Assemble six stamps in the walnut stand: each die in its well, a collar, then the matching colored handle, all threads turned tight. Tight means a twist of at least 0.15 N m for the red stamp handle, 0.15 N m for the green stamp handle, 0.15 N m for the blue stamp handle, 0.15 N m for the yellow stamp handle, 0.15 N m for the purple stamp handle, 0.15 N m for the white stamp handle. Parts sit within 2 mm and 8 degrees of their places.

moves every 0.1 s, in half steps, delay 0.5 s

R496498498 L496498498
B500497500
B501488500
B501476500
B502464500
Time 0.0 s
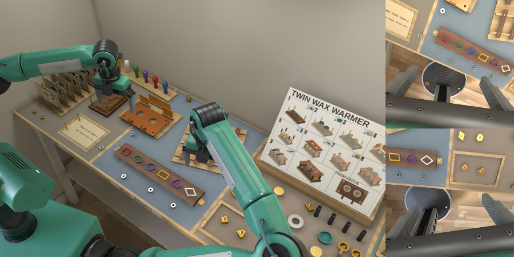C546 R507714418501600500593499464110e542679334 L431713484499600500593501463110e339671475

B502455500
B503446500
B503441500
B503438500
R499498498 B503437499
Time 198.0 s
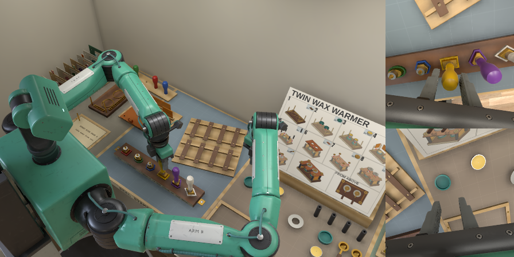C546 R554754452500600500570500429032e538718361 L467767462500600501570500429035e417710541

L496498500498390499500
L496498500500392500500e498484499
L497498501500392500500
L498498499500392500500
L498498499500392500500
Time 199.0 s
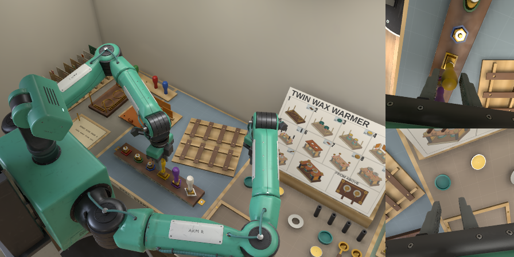C546 R554754452500600500570500429032e538718361 L467767462499600500528500596035e417702539

L497498501498392499500e497476494
L498498499498392499500
L497498501499392502500
L498498499499394502500
L496498498500414500500
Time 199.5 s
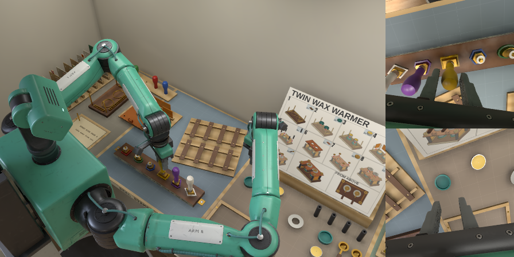C546 R554754452500600500570500429032e538718361 L467767462500600500431500573035e416696538

L496498500500440500500
L497498501500468500500
hold
hold
hold
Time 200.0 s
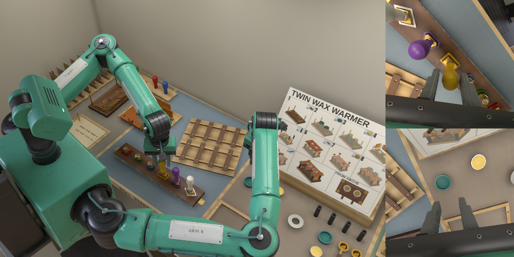C546 R554754452500600500570500429032e538718361 L467767462500600500401500485035e416689536

L496498498500526500480
L496498498500554500500
L497500501501578498500
L497500501501598498500
L497500501500606500500
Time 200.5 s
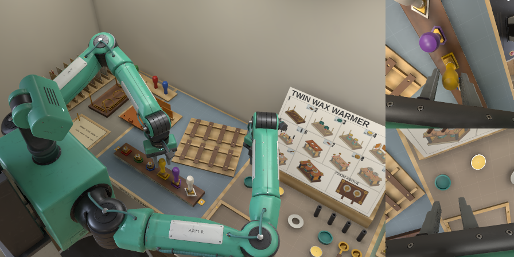C546 R554754452500600500570500429032e538718361 L467767462500600500404500471035e415688536

L499500502500608500500
L499500502501608498500
L497500501501608498500e502518505
L497500501501610498500
L497500501501608498500
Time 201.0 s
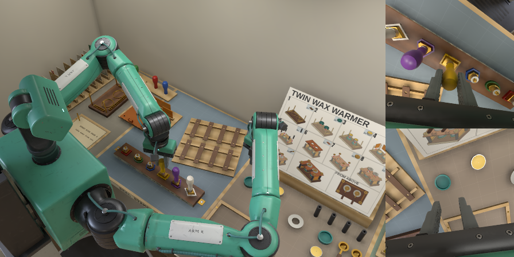C546 R554754452500600500570500429032e538718361 L467767462499600499417500556025e416694538

L499500502501606498500
L499500502501608498500
L499500502501610498500
L497500501501610498500
L497500501501608498500
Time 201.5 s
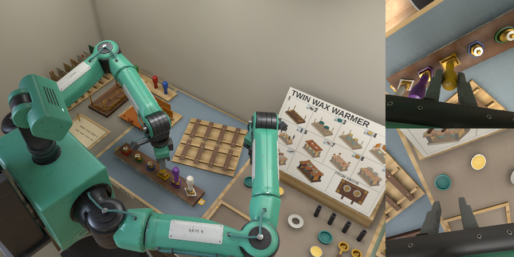C546 R554754452500600500570500429032e538718361 L467767462499600500495500600025e417700539

L497500501501608498500
L499500502501608498500e499510502
L499500502503608499500
L499500502503608499500
L497500501501608498500
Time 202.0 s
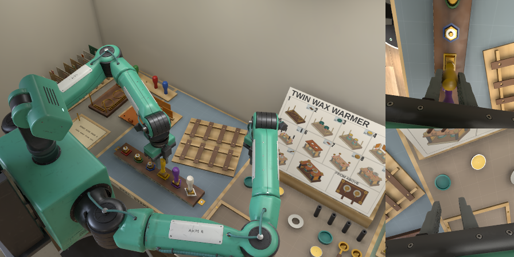C546 R554754452500600500570500429032e538718361 L467767462500600500583500555025e417705540

L497500501501608498500
L497500501501610498500
L498500499500608500500
L498500499502608501500e502506501
L498500499501610498500
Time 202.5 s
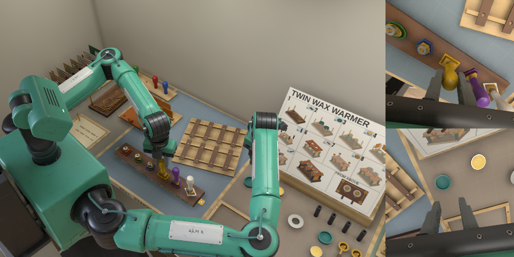C546 R554754452500600500570500429032e538718361 L467767462500600500590500456025e417709541

L497500501501608498500
L497500501501608498500
L497500501501604498500
L497500501501584498500
L497500501501560498510
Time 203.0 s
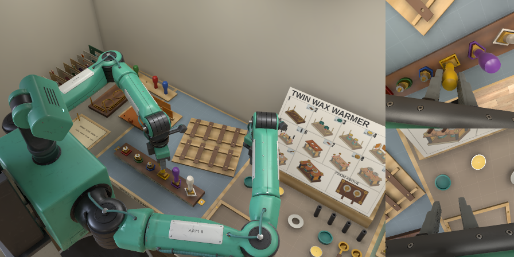C546 R554754452500600500570500429032e538718361 L467767462500600500507500400025e417711541

L499500502500534500500
L499500502500508500500
L498498499500478500500
L496498498500452500500
L496498498500426500500
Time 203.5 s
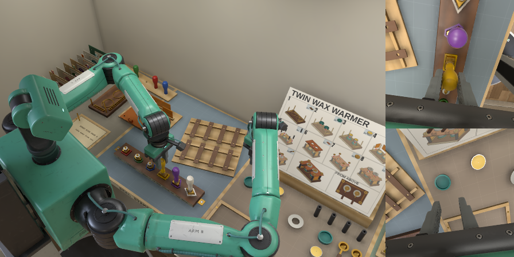C546 R554754452500600500570500429032e538718361 L467767462500600499430500429027e417714541

L496498500500406500500
L497498501500398500500e502488496
L497498501500396500500
L498498499500396500500
L498500499500398500500
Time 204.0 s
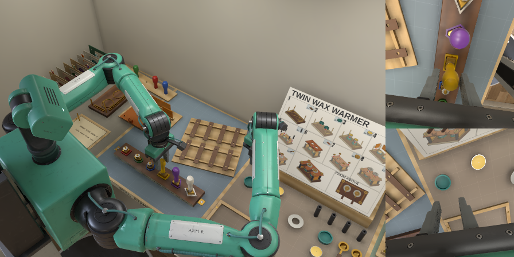C546 R554754452500600500570500429032e538718361 L467768462500600500454500411035e417714541

L497498501498396499500e498488499
L497498501498396499500
L496498500500396500500
L496498500500396500500
L498498499498398499500
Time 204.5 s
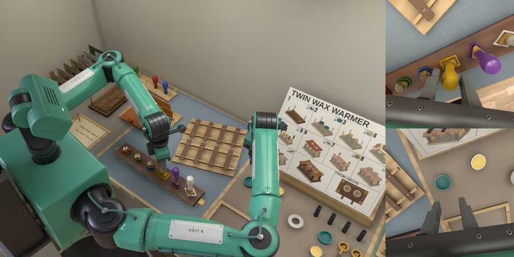C546 R554754452500600500570500429032e538717361 L467768462500600501548501412035e418711541

L497498501498398499500
L497498501500396500500e498486499
L498498499500396500500
L498498499498398499500
L496498500498398499500
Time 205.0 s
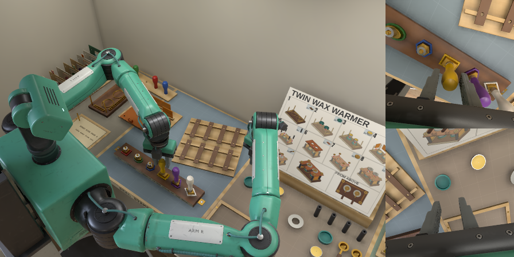C546 R554754452500600500570500429032e538717361 L467767462500600501600500492035e417708540

L496500500500396500500
L498500499500396500500e500480496
L498498499498398499500
L497498501498400499500
L496498500499418502500
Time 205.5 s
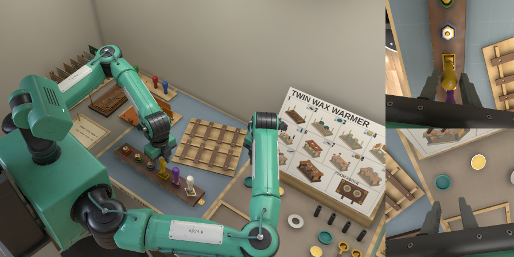C546 R554754452500600500570500429032e538718361 L467767462500600500562500579035e417704540

L498498499500442500500
L498498499500468500500
L497498501500490500500
L497498501
hold
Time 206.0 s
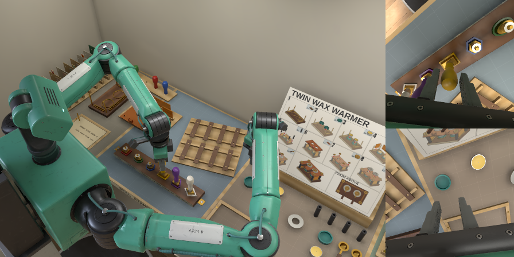C546 R554754452500600500570500429032e538718361 L467768462499600500474500597035e416699539

L496498500500504500480
L496498500500524500500
L498500499500546500500
L498500499500570500500
L498500499501588498500
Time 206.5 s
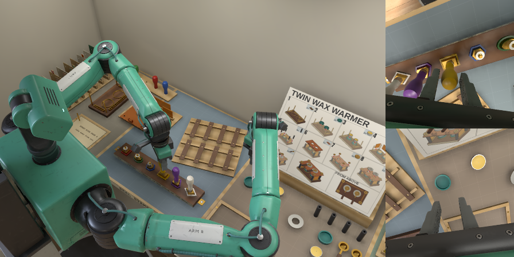C546 R554754452500600500570500429032e538718361 L467767462500600500461500592035e416699539

L497500501501596498500
L497500501500598500500
L497500501500598500500e501512503
L497500501500596500500
L497500501500596500500
